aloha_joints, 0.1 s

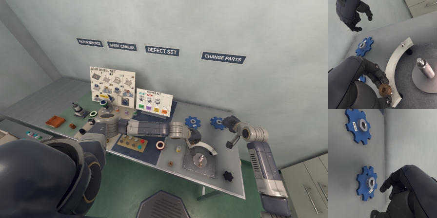R joints 47 32 -57 88 26 -56 -47, 602 -245 992, 42 -38 -83, 67 74 0, 24, tips 15 20 124, 16 73 126, 6 44 74, -10 40 66, -21 39 59. L joints 28 57 -99 97 35 -51 33, 446 -43 961, 5 -2 -100, -67 74 -5, 17, tips 15 -32 124, 24 -64 125, 7 -64 125, -11 -43 56, -22 -42 51. Torso joints 714. Base. Camera 110 24 1576, 65 21 -73, 31 -95 0
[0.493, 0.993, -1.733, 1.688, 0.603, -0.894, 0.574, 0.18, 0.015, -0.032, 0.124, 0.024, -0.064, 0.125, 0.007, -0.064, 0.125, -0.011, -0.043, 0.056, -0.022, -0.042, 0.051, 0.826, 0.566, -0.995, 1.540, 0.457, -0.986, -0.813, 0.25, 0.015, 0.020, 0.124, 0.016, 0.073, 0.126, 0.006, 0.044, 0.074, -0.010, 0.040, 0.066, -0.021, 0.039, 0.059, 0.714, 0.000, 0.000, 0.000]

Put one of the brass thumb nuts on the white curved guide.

[0.495, 1.005, -1.756, 1.671, 0.624, -0.856, 0.551, 0.02, 0.017, -0.047, 0.119, 0.023, -0.057, 0.123, 0.007, -0.057, 0.122, -0.010, -0.043, 0.056, -0.021, -0.041, 0.052, 0.825, 0.568, -0.994, 1.543, 0.457, -0.990, -0.811, 0.25, 0.015, 0.020, 0.124, 0.015, 0.073, 0.126, 0.006, 0.044, 0.074, -0.010, 0.040, 0.066, -0.021, 0.039, 0.059, 0.713, 0.000, 0.000, 0.000]
